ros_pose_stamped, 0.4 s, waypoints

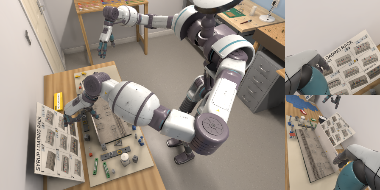R 559 -379 1164, 1 0 -100, 70 71 1, 119, tips 21 -14 152, 30 130 154, 6 130 155. L 803 214 1216, 0 0 -100, -100 0 0, 85, tips 22 14 152, 22 -129 153, 8 -54 97. Base. Camera 691 805 1958, -21 -64 -74, -95 32 -1
right_pose: {position: {x: 0.5586, y: -0.3789, z: 1.1638}, orientation: {x: 0.379, y: 0.925, z: 0.001, w: 0.005}}
right_gripper: {position: 0.1190}
right_thumb: {thumb_x: 0.0213, thumb_y: -0.0136, thumb_z: 0.1519}
right_index: {index_x: 0.0299, index_y: 0.1296, index_z: 0.1536}
right_middle: {middle_x: 0.0057, middle_y: 0.1303, middle_z: 0.1545}
left_pose: {position: {x: 0.8035, y: 0.2138, z: 1.2159}, orientation: {x: 0.707, y: -0.707, z: 0.000, w: 0.001}}
left_gripper: {position: 0.0852}
left_thumb: {thumb_x: 0.0215, thumb_y: 0.0138, thumb_z: 0.1518}
left_index: {index_x: 0.0215, index_y: -0.1293, index_z: 0.1526}
left_middle: {middle_x: 0.0083, middle_y: -0.0543, middle_z: 0.0973}
base: {forward: 0.0000, left: 0.0000, turn_left: 0.000}

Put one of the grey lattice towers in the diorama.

right_pose: {position: {x: 0.5587, y: -0.3796, z: 1.1643}, orientation: {x: 0.383, y: 0.924, z: 0.002, w: 0.005}}
right_thumb: {thumb_x: 0.0212, thumb_y: -0.0135, thumb_z: 0.1519}
right_index: {index_x: 0.0300, index_y: 0.1295, index_z: 0.1536}
left_pose: {position: {x: 0.8025, y: 0.2142, z: 1.2109}, orientation: {x: 0.707, y: -0.707, z: -0.001, w: 0.001}}
left_gripper: {position: 0.0800}
left_thumb: {thumb_x: 0.0215, thumb_y: 0.0109, thumb_z: 0.1528}
left_index: {index_x: 0.0215, index_y: -0.1193, index_z: 0.1546}
left_middle: {middle_x: 0.0089, middle_y: -0.0542, middle_z: 0.0929}
base: {forward: 0.0002, left: 0.0006, turn_left: -0.001}
